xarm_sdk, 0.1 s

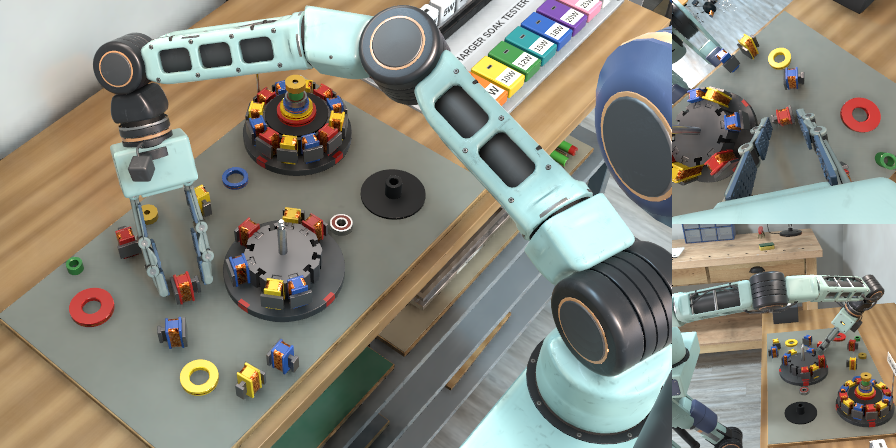R 544 146 46, -48 28 -83, 50 87 0, 46. Base. Camera -117 623 1106, 41 -49 -77, -77 -64 0
arm.set_servo_cartesian([544.4, 145.7, 46.0, 179.9, -33.6, 150.1])
arm.set_gripper_position(281)
base.move(0.0, 0.0, 0.0)

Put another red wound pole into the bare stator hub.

arm.set_servo_cartesian([544.0, 146.0, 49.9, 180.2, -28.7, 149.9])
